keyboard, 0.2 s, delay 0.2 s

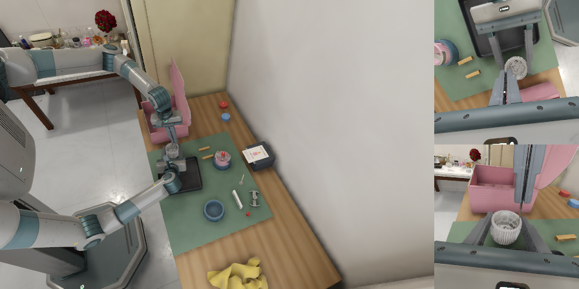R -171 935 668, -13 34 93, 99 -1 14, 65. L -153 864 663, 14 99 -6, -98 13 -12, 3. Base. Camera 989, 5 80 60, 100 -6 0

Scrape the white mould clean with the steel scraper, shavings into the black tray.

R> x9 L> a1 f17 w1 e2 x3
